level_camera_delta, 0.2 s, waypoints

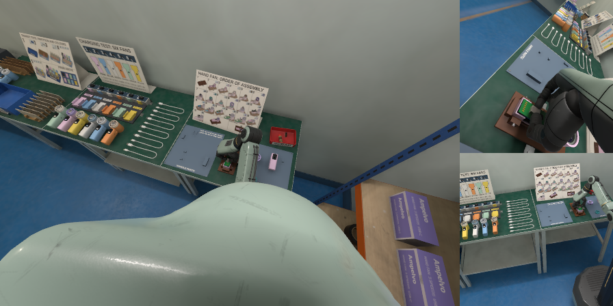R -8 796 416, 11 99 -4, -93 12 35, 2, tips 22 41 128, 25 69 130, 8 54 76, -13 52 68. Base. Head 19 60. Camera 1649, 0 87 50, 100 0 0

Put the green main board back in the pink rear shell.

R499502501501500500498t501504498i501496498m500499501r500500500 B500500500 E499500
